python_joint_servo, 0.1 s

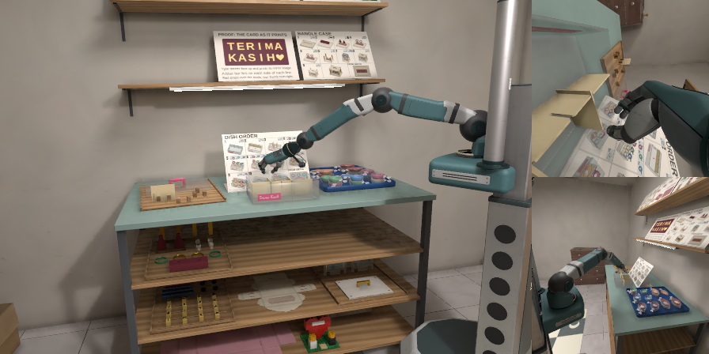R joints -25 67 56 -3 -51, 828 336 112, 65 -21 -73, 44 89 13, 25, tips 15 26 124, 21 67 125, 4 67 125. Torso joints 645. Base. Camera -483 1448 466, 75 -63 -22, -65 -76 -3
arm.servo_j([-0.437, 1.165, 0.983, -0.053, -0.896])
arm.gripper.move(0.025)
arm.move_thumb(0.015, 0.026, 0.124)
arm.move_index(0.021, 0.067, 0.125)
arm.move_middle(0.004, 0.067, 0.125)
torso.move(0.645)
base.move(0.000, 0.000, 0.000)

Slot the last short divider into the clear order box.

arm.servo_j([-0.437, 1.164, 0.980, -0.047, -0.896])
arm.gripper.move(0.026)
